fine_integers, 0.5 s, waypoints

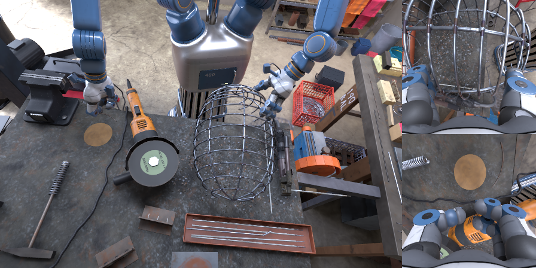R 387 -487 146, 18 -16 -97, -84 49 -24, 10, tips 0 -16 105, 15 17 107, -15 16 107. L 483 48 195, 7 -52 -85, -96 20 -20, 115, tips 0 70 116, 15 -69 117, -15 -68 117. Camera 876 -309 739, -47 18 -86, 23 97 8
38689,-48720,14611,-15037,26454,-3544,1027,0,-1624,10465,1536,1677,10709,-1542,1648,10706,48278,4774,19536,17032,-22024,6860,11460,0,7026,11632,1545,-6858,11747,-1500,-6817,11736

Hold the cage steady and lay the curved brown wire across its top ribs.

29877,-52842,8674,-15565,27237,-45,1632,0,-2086,10760,1536,1889,10959,-1542,1860,10956,48287,4778,19530,17033,-22024,6860,11460,0,7017,11638,1591,-6934,11746,-1511,-6828,11727
